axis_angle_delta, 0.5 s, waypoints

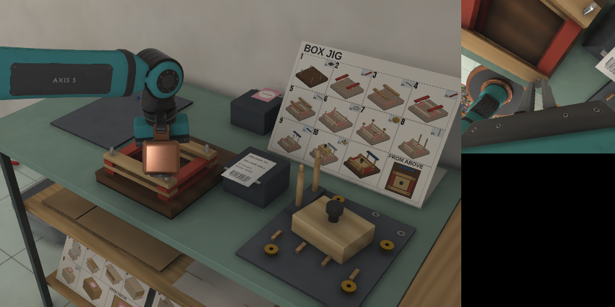R 485 -202 108, 0 0 -100, 59 -81 0, 14. Base. Camera -252 -759 730, 74 40 -54, 47 -88 -1

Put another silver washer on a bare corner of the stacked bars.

position: 0.0 0.0 -0.5; gripper: 0.0
base: 0.0 0.0 0.0
